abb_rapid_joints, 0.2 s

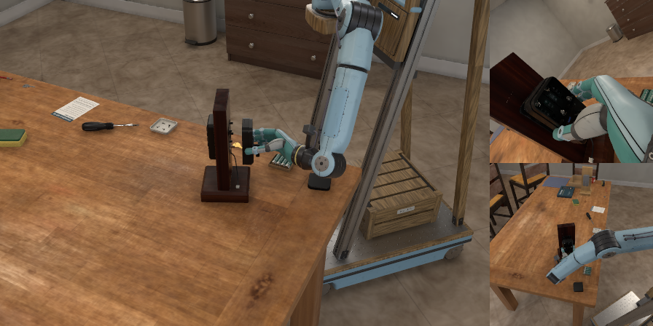R joints -73 81 -16 69 134 -92 50, 641 354 168, 93 -34 -17, -34 -94 2, 61, tips 19 14 128, 24 90 128, 0 90 132, -13 107 122, -28 104 102. Torso joints 746. Camera 1040 1541 1069, -24 -75 -61, -95 32 -2
MoveAbsJ [-73.4,80.6,-16.1,69.1,134.1,-91.7,49.8], vmax, fine, tool0;
g_MoveTo 61.2;
Set_thumb [18.7,13.9,127.9];
Set_index [24.1,90.1,127.7];
Set_middle [0.0,90.1,132.4];
Set_ring [-12.6,106.8,121.6];
Set_little [-28.2,104.4,102.2];
Set_torso [746.3];

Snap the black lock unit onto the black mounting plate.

MoveAbsJ [-72.6,81.4,-16.7,67.7,134.3,-92.6,49.3], vmax, fine, tool0;
g_MoveTo 46.6;
Set_thumb [21.1,62.3,115.6];
Set_index [23.1,61.9,125.9];
Set_middle [0.6,71.3,130.8];
Set_ring [-12.6,106.7,121.6];
